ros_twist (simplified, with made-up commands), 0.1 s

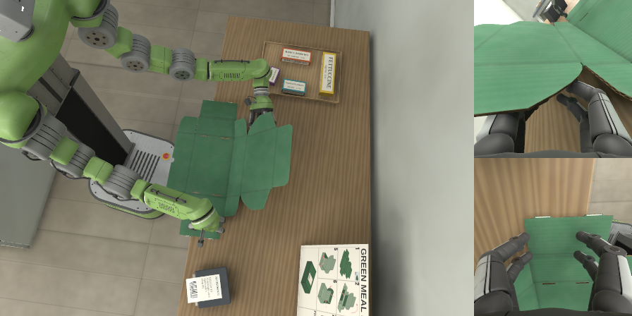R 569 -246 831, 0 1 -100, -99 -16 0, 72, tips 19 -44 147, 18 44 147, -18 44 147, -18 -44 147. L 665 156 863, 31 -88 -35, -70 4 -71, 12, tips 18 14 146, 18 -14 147, -18 -14 146, -18 14 146. Base. Camera 712 -398 2089, -9 33 -94, 96 29 1

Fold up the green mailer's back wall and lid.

right_twist: {linear: {x: 0.001, y: -0.003, z: -0.072}, angular: {x: 0.00, y: 0.00, z: 0.00}}
right_gripper: {position: 0.072}
right_thumb: {thumb_x: 0.000, thumb_y: 0.000, thumb_z: 0.000}
right_index: {index_x: 0.000, index_y: 0.000, index_z: 0.000}
right_middle: {middle_x: 0.000, middle_y: 0.000, middle_z: 0.000}
right_ring: {ring_x: 0.000, ring_y: 0.000, ring_z: 0.000}
left_twist: {linear: {x: 0.000, y: 0.000, z: 0.000}, angular: {x: 0.00, y: 0.00, z: 0.00}}
left_gripper: {position: 0.012}
left_thumb: {thumb_x: 0.000, thumb_y: 0.000, thumb_z: 0.000}
left_index: {index_x: 0.000, index_y: 0.000, index_z: 0.000}
left_middle: {middle_x: 0.000, middle_y: 0.000, middle_z: 0.000}
left_ring: {ring_x: 0.000, ring_y: 0.000, ring_z: 0.000}
cmd_vel: {linear: {x: 0.000, y: 0.000}, angular: {z: 0.00}}
